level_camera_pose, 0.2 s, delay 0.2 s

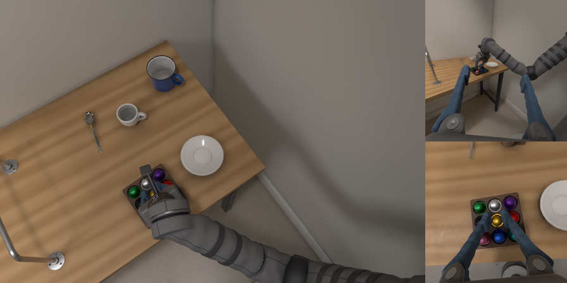R -152 882 193, -31 86 41, 80 0 61, 24. L -70 687 -256, 14 7 99, 99 8 -14, 124. Camera 915, 1 93 36, 100 -1 0
R462720298469586541580500561024 L483672186514507599599508486124

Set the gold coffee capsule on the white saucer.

R462715298469586541580500561021
